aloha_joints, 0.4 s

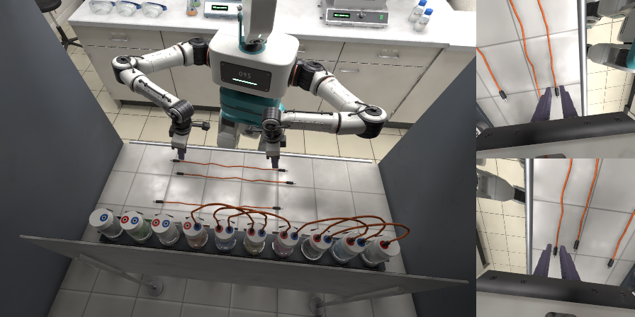R joints 100 36 -96 109 93 -96 -31, 428 -173 63, 4 -17 -98, 97 22 0, 21. L joints 103 45 -98 126 99 -97 2, 340 203 62, -4 18 -98, -98 -22 0, 21. Torso joints 360. Base. Camera 903 231 907, -52 -18 -83, -33 94 1
[1.799, 0.793, -1.703, 2.196, 1.727, -1.685, 0.039, 0.17, 1.748, 0.633, -1.675, 1.904, 1.617, -1.679, -0.538, 0.17, 0.360, 0.000, 0.000, 0.000]

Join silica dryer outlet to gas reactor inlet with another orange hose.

[1.773, 0.828, -1.722, 2.219, 1.684, -1.668, 0.028, 0.17, 1.724, 0.661, -1.691, 1.910, 1.584, -1.658, -0.563, 0.17, 0.360, 0.000, 0.000, -0.001]
